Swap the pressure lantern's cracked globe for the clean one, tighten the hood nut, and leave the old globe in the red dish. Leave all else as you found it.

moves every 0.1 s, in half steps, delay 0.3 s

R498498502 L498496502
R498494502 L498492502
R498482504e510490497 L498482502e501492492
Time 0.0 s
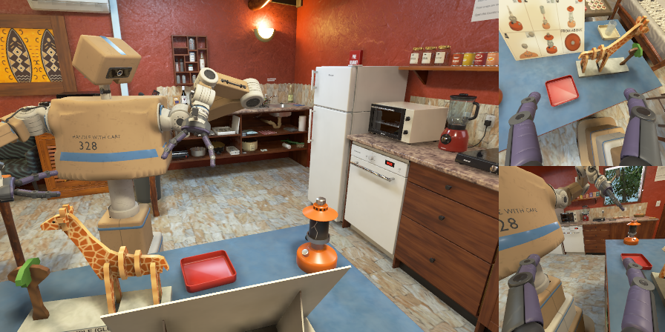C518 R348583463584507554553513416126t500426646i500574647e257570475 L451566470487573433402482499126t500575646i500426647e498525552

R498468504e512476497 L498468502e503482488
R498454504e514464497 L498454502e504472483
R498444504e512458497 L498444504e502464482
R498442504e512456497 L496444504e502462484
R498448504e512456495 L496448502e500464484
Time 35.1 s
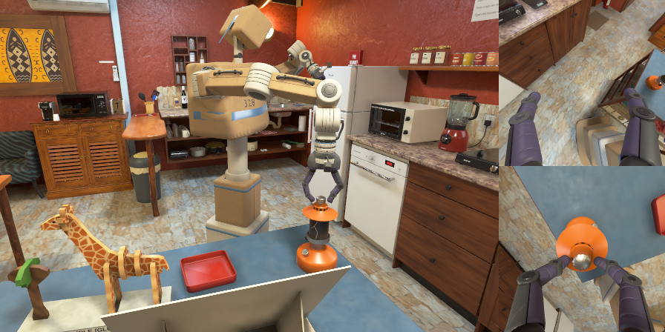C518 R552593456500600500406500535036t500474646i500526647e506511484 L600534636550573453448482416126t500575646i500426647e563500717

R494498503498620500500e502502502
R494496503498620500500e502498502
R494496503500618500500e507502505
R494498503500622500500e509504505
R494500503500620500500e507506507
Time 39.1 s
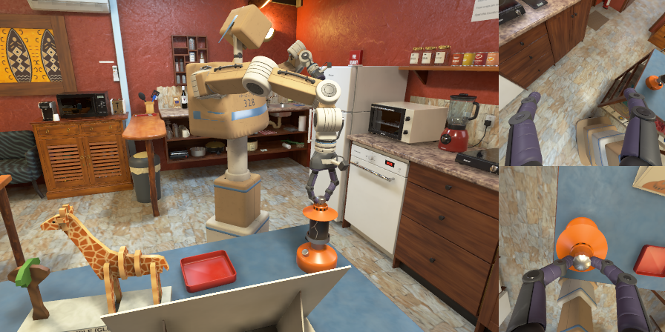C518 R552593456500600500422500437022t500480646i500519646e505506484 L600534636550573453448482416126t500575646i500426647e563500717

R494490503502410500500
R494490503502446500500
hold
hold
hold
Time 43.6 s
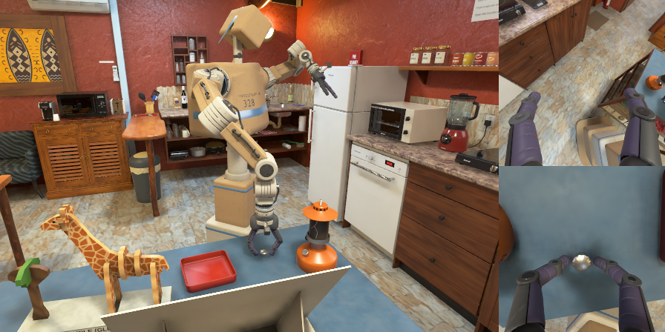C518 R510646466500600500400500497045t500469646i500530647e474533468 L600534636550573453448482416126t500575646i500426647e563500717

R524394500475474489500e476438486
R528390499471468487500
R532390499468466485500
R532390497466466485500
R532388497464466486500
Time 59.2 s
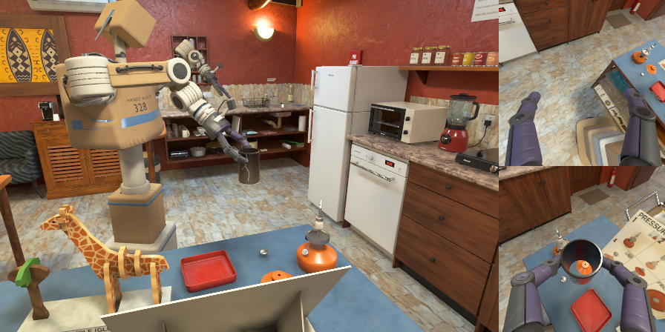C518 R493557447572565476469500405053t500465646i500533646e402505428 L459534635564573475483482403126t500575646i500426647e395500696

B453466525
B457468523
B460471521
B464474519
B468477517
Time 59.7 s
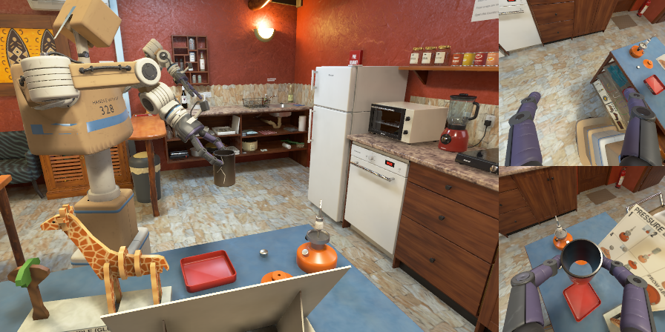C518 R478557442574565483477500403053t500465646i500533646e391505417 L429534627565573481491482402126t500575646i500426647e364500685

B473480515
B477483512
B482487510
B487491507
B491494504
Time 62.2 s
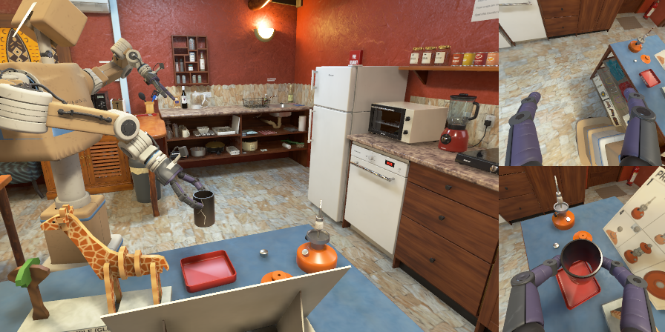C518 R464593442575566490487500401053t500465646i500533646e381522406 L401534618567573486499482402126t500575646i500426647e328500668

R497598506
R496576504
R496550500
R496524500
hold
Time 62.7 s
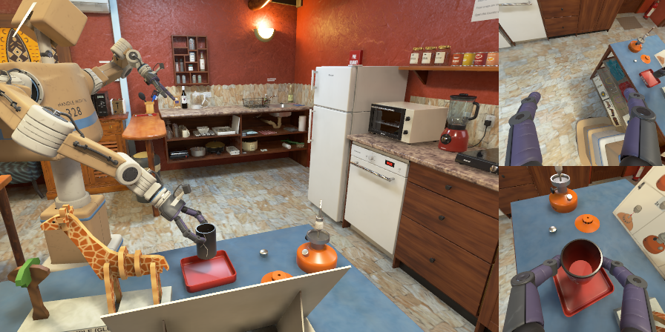C518 R464619444575566491489500401053t500465646i500533646e385534413 L401534618567573486499482402126t500575646i500426647e328500668

hold
hold
hold
hold
R498496498
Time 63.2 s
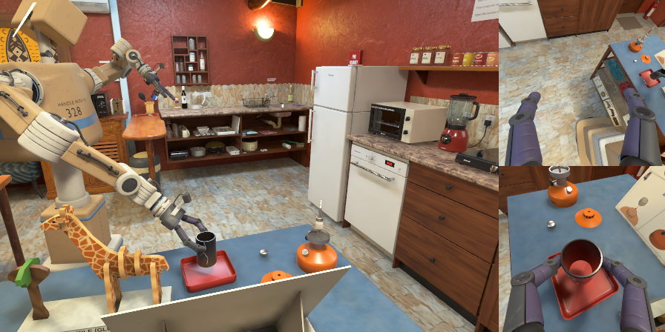C518 R464622444575565492489500401053t500465646i500533646e385536414 L401534618567573486499482402126t500575646i500426647e328500668

hold
R498496498
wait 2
R498510498
R498526498
R498536500
R498536500
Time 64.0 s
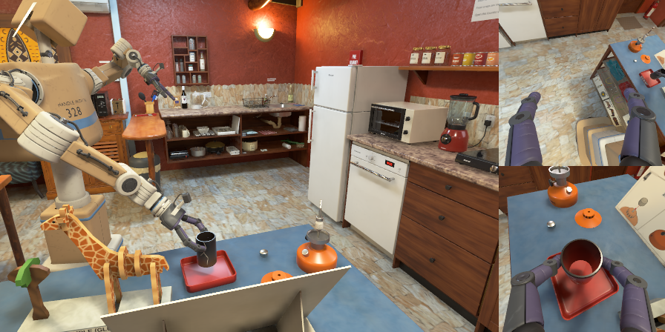C518 R464623443575565492489500401053t500465646i500533646e385537415 L401534618567573486499482402126t500575646i500426647e328500668

R496530500
R496520500
R496510498
R498500498
hold
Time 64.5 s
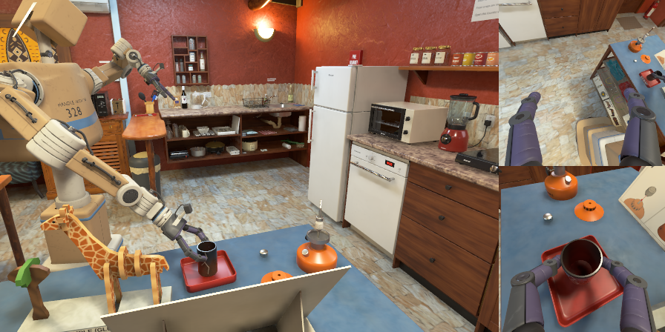C518 R464632444575565492489500401053t500465646i500533646e386542419 L401534618567573486499482402126t500575646i500426647e328500668

hold
Rt500507499i500489498
Rt500501500i500499500
Rt500498500i500502500
Rt500496500i500504500
Rt500493500i500507500
hold
Rt500497500
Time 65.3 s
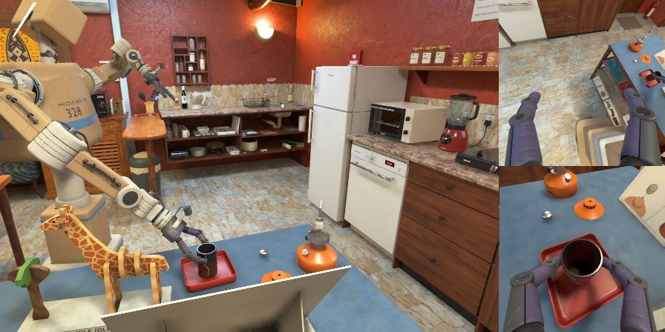C518 R464632443575565492489500401058t500462646i500536646e386543419 L401534618567573486499482402126t500575646i500426647e328500668

hold
R492488499t500496500i500506500
R484470502
R478444500500502498500i500504500
R478418500497508494500
R492402497495516490500t500499500
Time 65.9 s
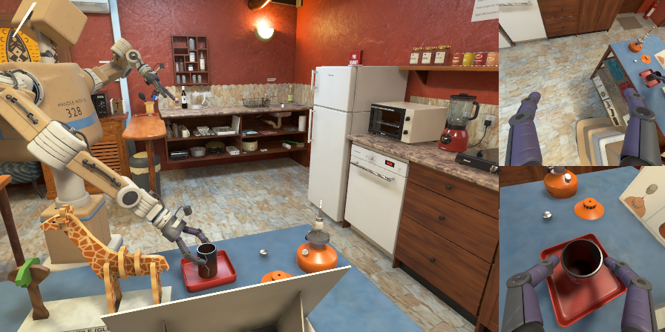C518 R463631444575565492489500401073t500455646i500544646e385541417 L401534618567573486499482402126t500575646i500426647e328500668

R517398492494528484500
R535400486492534481500
R536404478492536481500
R527410469494532483500
R520414460495530486500
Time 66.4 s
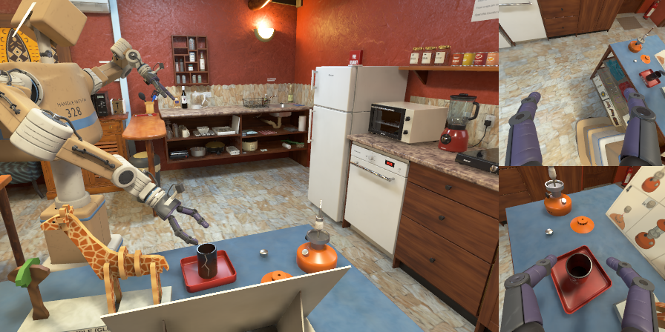C518 R463609442578558479476499403078t500453646i500547646e384533413 L401534618567573486499482402126t500575646i500426647e328500668

R513422450495526488500
R506428443497522492500
R499434436498518496500
R491442431500514500500
R484446421502510502500
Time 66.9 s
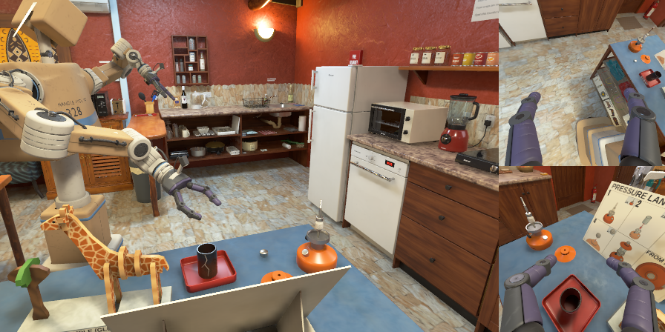C518 R469588433577547457452499412078t500452646i500547646e384534412 L401534618567573486499482402126t500575646i500426647e328500668

R479452416502506504500
R470454405505504506500
R464462399507500509500
R457468396507498511500
R455474396507496513500
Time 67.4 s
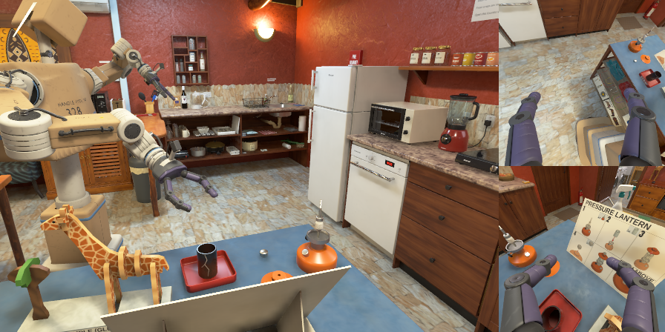C518 R467575416573548451445499417078t500452646i500547646e378532405 L401534618567573486499482402126t500575646i500426647e328500668

R452478400507496511500
R450484405507498511500
R446490409507498511500
R445494411507500509500
R441500416507502507500
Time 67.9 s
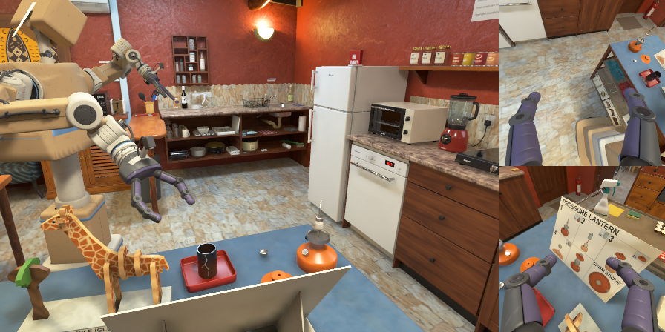C518 R455568387568558456447499415078t500452646i500547646e357520390 L401534617567573486499482402126t500575646i500426647e328500668

R437506418505504508500
R434512424505504508500
R435516430505506506500
R431522433505506506500
R429526437505508506500
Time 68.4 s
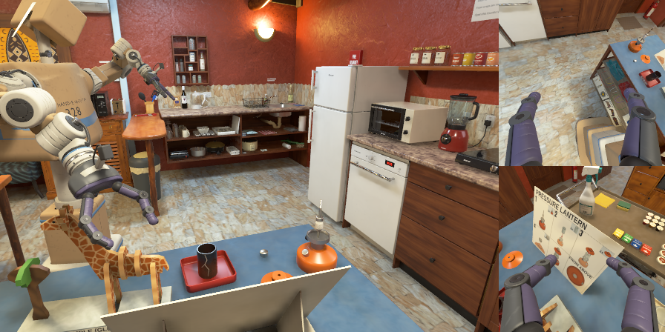C518 R442569367563566459446499416078t500452646i500547646e344515386 L401534617567573486499482402126t500575646i500426647e328500668

R424532441502510504500
R422538446502512502500
R418544450502512502500
R419548454502514502500
R415554456500514502500e474492503
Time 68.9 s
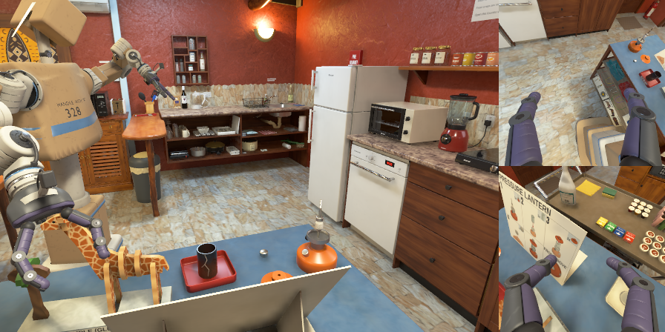C518 R423577348557570457440500420078t500452646i500547646e330509385 L401534617567573486499482402126t500575646i500426647e328500668

R414560461500516500500e478498502
R412562465500518500500e482502502
R410566467498518498500
R410568469498518498500
R411570471498518500500
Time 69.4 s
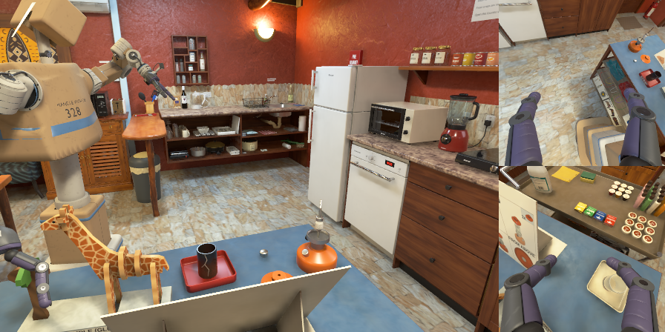C518 R404589338551571452431500427078t500452646i500547646e324507385 L401534617567573486499482402126t500575646i500426647e328500668

R423572470500518500500
R445576469500514500500
R469568471
R490554479498504500500
R501534488
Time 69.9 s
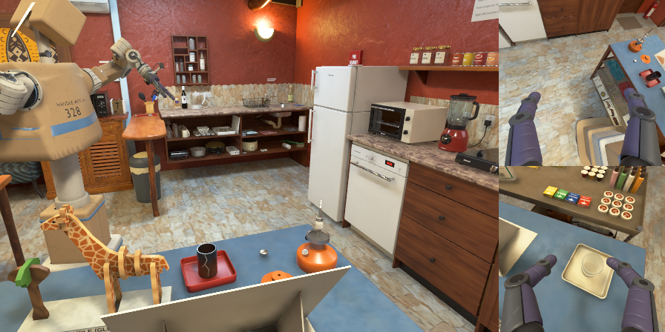C518 R381610328542571443420500440078t500452646i500547646e329513385 L401533617567573486499482402126t500575646i500426647e328500668

hold
R498500500
hold
hold
R498514502t500501500i500497500
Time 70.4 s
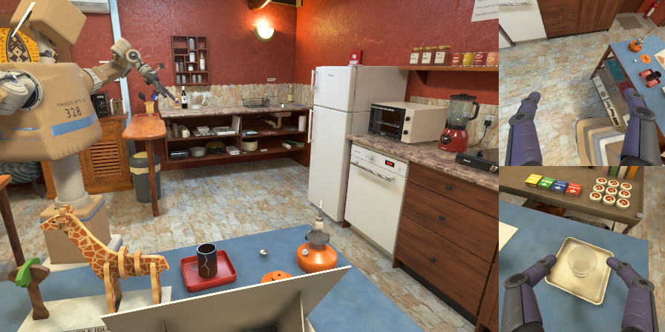C518 R379620324541571442418500442078t500452646i500547646e336520385 L401534617567573486499482402126t500575646i500426647e328500668

R498532500t500506500i500491500
R500540496t500501500i500497500
R503536492t500506500i500492500
R505534489i500495500
R507530491t500511500i500494500
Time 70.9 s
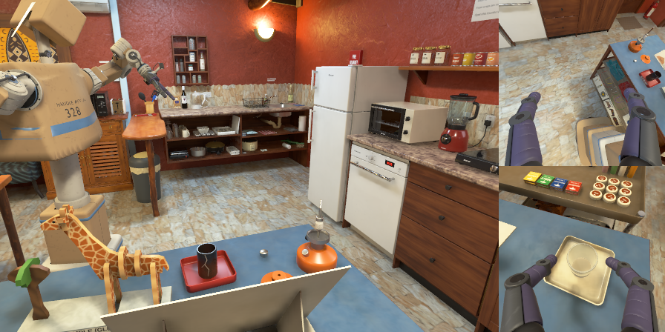C518 R379625323541570442418500442070t500456646i500542646e340525386 L401534617567573486499482402126t500575646i500426647e328500668

R503518494t500510500i500495500
Rt500505500i500495500
hold
Rt500506499i500487498
Rt500512497i500480495
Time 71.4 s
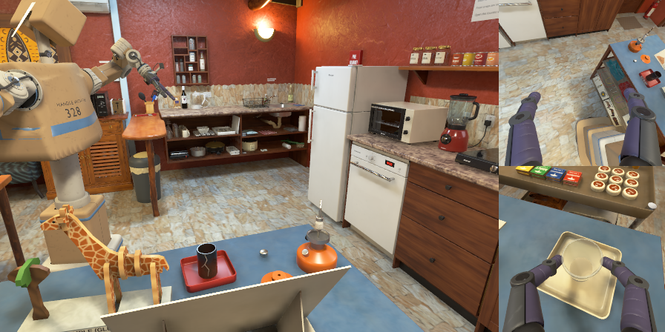C518 R381632321541570442418500442056t500465646i500537647e345534389 L401534617567573486499482402126t500575646i500426647e328500668

Rt500513497i500479495
R498494502t500515497i500478495
R498476502
R498452500
R498422500
R502402504500500498500
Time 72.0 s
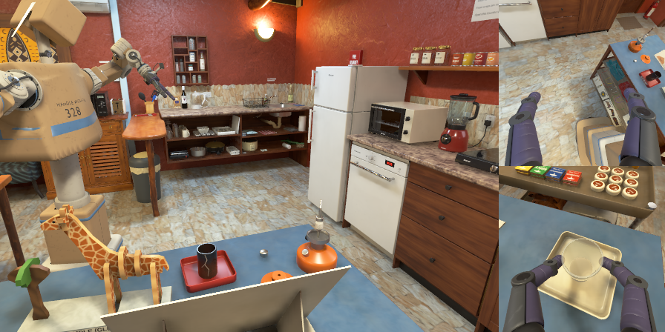C518 R381632321541571442418500442053t500465646i500535646e345534389 L401534617567573486499482402126t500575646i500426647e328500668

R511390507500502498500
R519390512498502496500e438428498
R530392517496504496500
R540394520494506497500
R551402525491508495500
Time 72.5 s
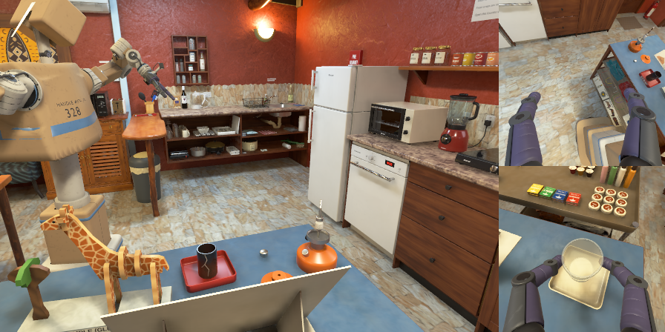C518 R383609322541569440417500444053t500465646i500535646e330513385 L401533617567573486499482402126t500575646i500426647e328500668

R557406528489510493500
R564412536489508493500
R569418541491506493500
R567430547491502495500
R568436553491498495500
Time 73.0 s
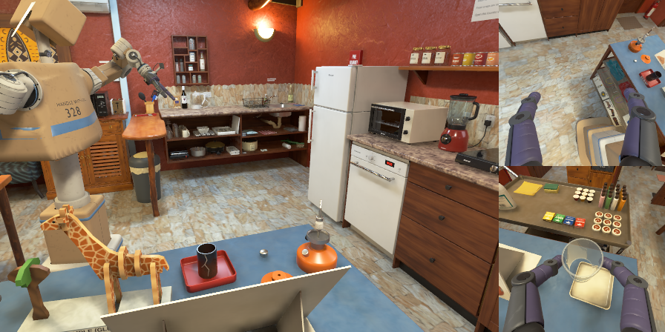C518 R396584328539563433414500449053t500465646i500535646e324505385 L401534617567573486499482402126t500575646i500426647e328499668

R569444561493492495500
R565452566496488496500
R564460574496482496500
R564468580496476498500
R563478584498472498500
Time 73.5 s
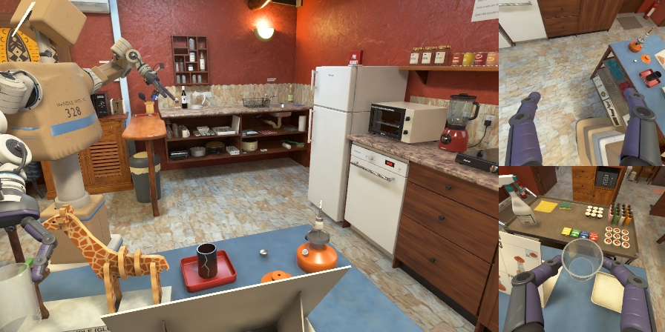C518 R414569342544557431416500446053t500465646i500535646e330508385 L401534617567573486499482402126t500575646i500426647e328500668

R561484588500470498500
R562486594500466500500
R562486592500466500500
R562488592502464500500
R562488594502464498500
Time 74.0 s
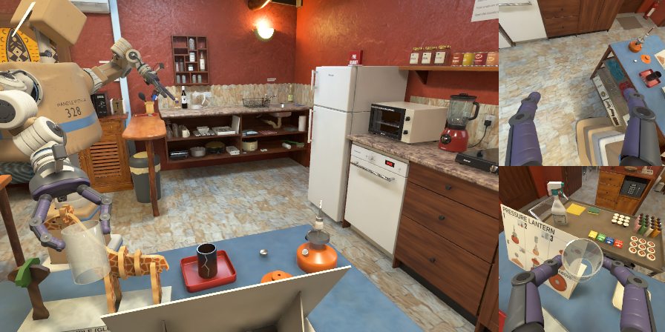C518 R429565361559555441429500429053t500465646i500535646e336511385 L401534617567573486499482402126t500575646i500426647e328500668

R559488588500466498500
R557488585500468500500
R543490564500476500500
R529492545500482498500
R513494525
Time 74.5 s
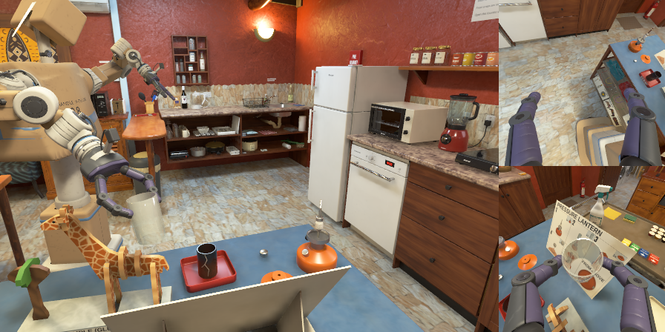C518 R448562387574556463456500410053t500465646i500535646e346516386 L401534617567573486499482402126t500575646i500426647e328500668

hold
hold
hold
hold
hold
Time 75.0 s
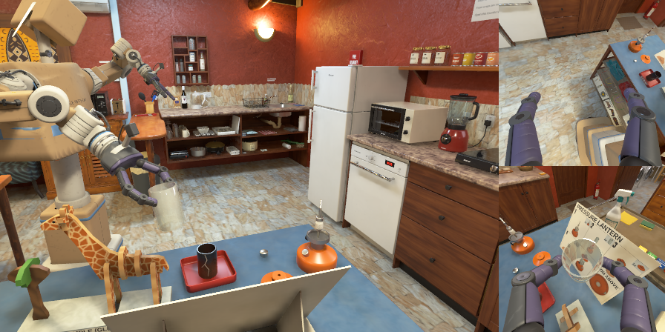C518 R452561393578555469463500407053t500465646i500535646e349518387 L401534617567573486499482402126t500575646i500426647e328500668

hold
R496496502
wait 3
B501501500
B503502498
B507505496
